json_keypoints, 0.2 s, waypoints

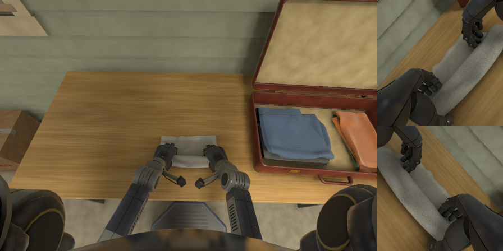R 344 -86 819, 11 0 -99, 94 32 11, 57, tips 15 12 124, 21 83 125, 4 84 125, -12 81 122, -27 83 109. L 347 83 821, 11 0 -99, -95 30 -10, 57, tips 15 -11 125, 21 -82 125, 4 -84 125, -13 -81 122, -27 -83 109. Base. Head 1 60. Camera 98 1 1560, 50 1 -87, 2 -100 0
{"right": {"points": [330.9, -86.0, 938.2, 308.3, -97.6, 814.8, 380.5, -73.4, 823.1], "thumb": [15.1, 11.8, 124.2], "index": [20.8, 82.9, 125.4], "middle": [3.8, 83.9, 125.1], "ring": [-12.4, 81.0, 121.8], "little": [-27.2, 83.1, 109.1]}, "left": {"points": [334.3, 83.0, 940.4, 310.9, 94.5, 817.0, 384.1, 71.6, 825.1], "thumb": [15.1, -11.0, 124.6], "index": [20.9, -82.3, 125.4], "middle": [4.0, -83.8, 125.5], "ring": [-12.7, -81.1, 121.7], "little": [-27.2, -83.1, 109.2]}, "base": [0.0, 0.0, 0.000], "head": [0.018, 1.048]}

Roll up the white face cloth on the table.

{"right": {"points": [325.0, -86.6, 937.6, 309.8, -95.7, 815.0, 367.5, -76.4, 821.7], "thumb": [15.3, 19.0, 124.3], "index": [20.8, 74.1, 125.3], "middle": [3.9, 75.0, 125.2], "ring": [-12.4, 74.6, 121.8], "little": [-27.2, 76.6, 109.1]}, "left": {"points": [329.2, 84.2, 939.8, 312.3, 93.7, 817.2, 372.6, 74.8, 823.9], "thumb": [15.1, -17.6, 124.7], "index": [20.9, -75.5, 125.5], "middle": [4.0, -75.8, 125.5], "ring": [-12.7, -75.0, 121.8], "little": [-27.2, -77.0, 109.2]}, "base": [-0.4, -0.1, -0.001], "head": [0.020, 1.046]}
